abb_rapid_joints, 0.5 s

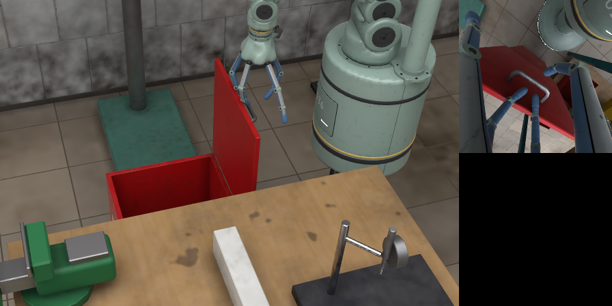R joints 10 6 -1 36 8 6 -89, 326 -49 891, 3 0 -100, 30 95 1, 182, tips 0 -139 171, 35 -11 192, 76 105 176, -14 19 191, -22 -7 191. Torso joints 138. Camera 888 1354 2092, -25 -69 -68, -95 31 3
MoveAbsJ [9.8,5.7,-1.1,35.9,8.3,6.0,-89.4], vmax, fine, tool0;
g_MoveTo 182.3;
Set_thumb [0.0,-139.2,170.9];
Set_index [34.7,-11.3,191.7];
Set_middle [76.2,104.9,176.4];
Set_ring [-13.9,19.2,191.0];
Set_little [-22.0,-7.2,190.7];
Set_torso [138.3];

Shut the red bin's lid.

MoveAbsJ [9.4,9.0,1.5,35.9,6.4,-0.9,-89.8], vmax, fine, tool0;
g_MoveTo 181.9;
Set_index [34.8,-11.7,191.7];
Set_middle [76.1,105.0,176.3];
Set_ring [-14.9,21.5,191.7];
Set_little [-28.5,-9.3,193.9];
